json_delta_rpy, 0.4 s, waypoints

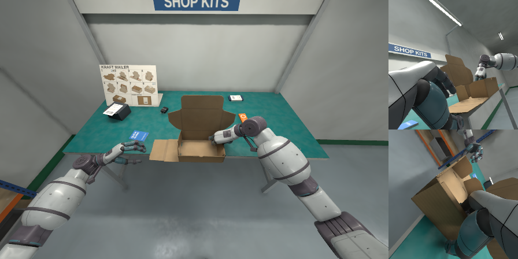R 651 -152 828, 42 -1 -91, -3 100 -3, 32, tips 21 32 153, 30 85 154, 6 84 155. L 556 293 839, 17 -83 -53, -43 42 -80, 54, tips 21 -21 153, 30 -95 155, 6 -95 155. Base. Head 0 48. Camera 188 0 1454, 67 0 -74, 0 -100 0

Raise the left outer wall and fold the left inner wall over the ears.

{"right": {"position": {"x": -1.2, "y": -0.5, "z": -4.8}, "rotation": {"roll": -0.5, "pitch": 0.3, "yaw": 0.2}, "thumb": {"thumb_x": -0.3, "thumb_y": -0.2, "thumb_z": 0.1}, "index": {"index_x": 0.0, "index_y": 0.9, "index_z": 1.0}, "middle": {"middle_x": 0.0, "middle_y": 0.2, "middle_z": 0.2}}, "left": {"position": {"x": -7.8, "y": 8.2, "z": -50.3}, "rotation": {"roll": 5.1, "pitch": -15.0, "yaw": -3.4}, "thumb": {"thumb_x": -0.5, "thumb_y": -0.7, "thumb_z": 0.5}, "index": {"index_x": 0.0, "index_y": -0.2, "index_z": 0.0}, "middle": {"middle_x": 0.0, "middle_y": -0.2, "middle_z": -0.1}}, "base": {"forward": 0.0, "left": -0.1, "turn_left": 0.0}, "head": {"pan": 0.0, "tilt": -0.1}}
